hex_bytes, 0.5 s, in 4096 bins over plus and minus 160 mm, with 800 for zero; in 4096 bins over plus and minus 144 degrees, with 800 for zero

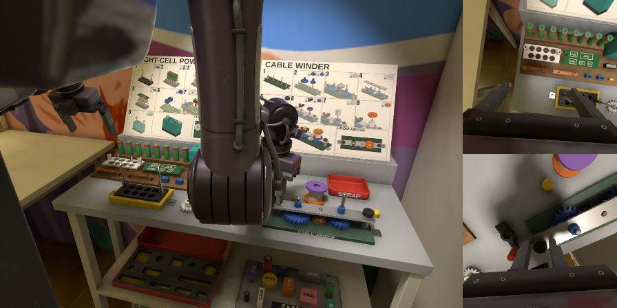R 103 395 585, 0 100 0, 81 0 -59, 32. L -381 273 730, 7 94 34, 98 0 -19, 110. Base. Camera 457, 0 43 90, 100 -1 0

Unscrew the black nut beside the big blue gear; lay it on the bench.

7FC7FD8038007FF806FFB800800800800800800000800800800
